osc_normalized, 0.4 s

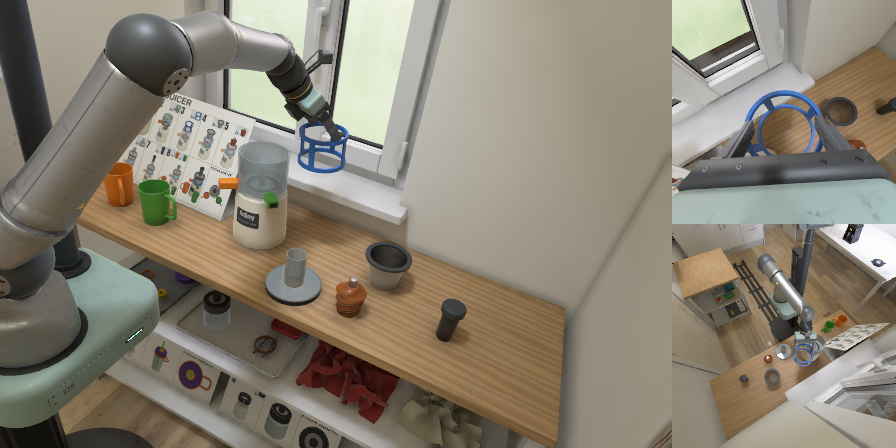R 242 625 350, 30 57 -77, 88 -48 0, 87. Camera 656 -303 749, -29 79 -54, 89 43 14

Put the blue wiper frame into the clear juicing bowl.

[-0.518, -0.136, 0.127, 0.002, 0.002, -0.048, -1.00]
